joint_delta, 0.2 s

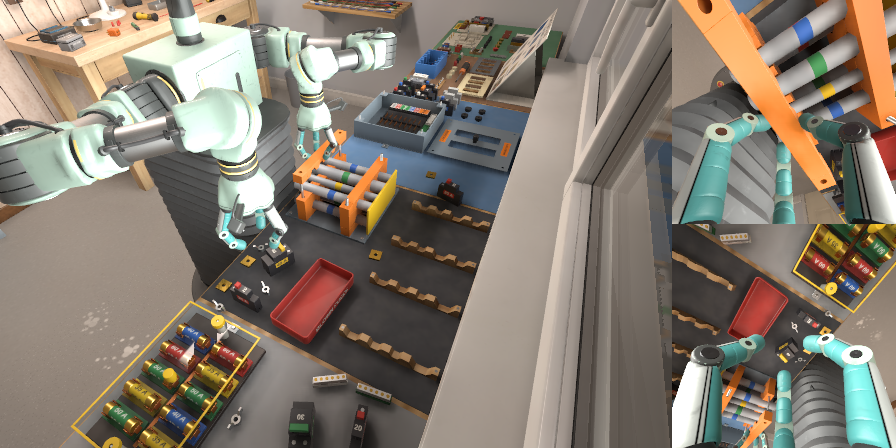R joints 121 59 -107 105 -111 116 6, 449 -338 1010, 0 0 -100, -100 -1 0, 50, tips 0 -33 147, 28 17 146, -28 17 147. L joints 90 23 -80 131 -125 120 68, 332 58 919, 0 0 -100, 100 0 0, 35, tips 0 27 147, 21 -13 146, -21 -12 146. Torso joints 289. Base. Camera 812 -667 1492, -36 61 -70, 88 48 -4

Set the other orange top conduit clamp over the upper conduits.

Rt500500500i500500500m500500499 L502490484506486504507485t500493498i500504499m501504499 B500500500
